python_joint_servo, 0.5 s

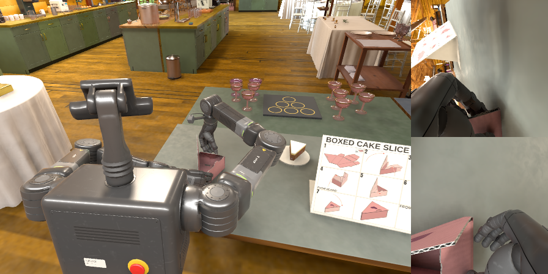R joints 96 30 -76 80 83 -96 5, 547 -159 852, -38 -36 -85, 61 59 -52, 41, tips 11 19 124, 21 75 125, 4 75 125, -12 76 122, -28 78 109. L joints 85 17 -97 124 20 -51 -1, 392 -142 805, 73 -27 -62, 35 94 0, 20, tips 15 -17 125, 21 -52 126, 6 -53 123, -12 -54 123, -27 -73 109. Torso joints 170. Base. Camera -343 -259 1508, 83 12 -54, 12 -99 -3
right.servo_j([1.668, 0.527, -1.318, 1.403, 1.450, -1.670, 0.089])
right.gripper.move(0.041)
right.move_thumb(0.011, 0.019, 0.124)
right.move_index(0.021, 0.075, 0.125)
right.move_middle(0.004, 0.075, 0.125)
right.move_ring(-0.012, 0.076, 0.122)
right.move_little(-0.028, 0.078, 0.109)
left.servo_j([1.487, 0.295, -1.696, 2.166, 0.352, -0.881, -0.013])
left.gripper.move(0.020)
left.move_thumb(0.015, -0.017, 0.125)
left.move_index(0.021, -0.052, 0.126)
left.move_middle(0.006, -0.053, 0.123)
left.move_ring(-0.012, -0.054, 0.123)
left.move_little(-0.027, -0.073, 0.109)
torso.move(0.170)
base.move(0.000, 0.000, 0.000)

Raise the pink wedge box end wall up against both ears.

right.servo_j([1.639, 0.595, -1.292, 1.523, 1.388, -1.648, 0.511])
right.gripper.move(0.042)
right.move_thumb(0.020, 0.018, 0.124)
right.move_index(0.021, 0.074, 0.126)
right.move_little(-0.028, 0.077, 0.109)
left.servo_j([1.482, 0.299, -1.701, 2.156, 0.358, -0.869, -0.014])
left.gripper.move(0.005)
left.move_thumb(0.024, -0.061, 0.109)
left.move_index(0.019, -0.023, 0.110)
left.move_middle(0.005, -0.043, 0.117)
left.move_ring(-0.012, -0.050, 0.121)
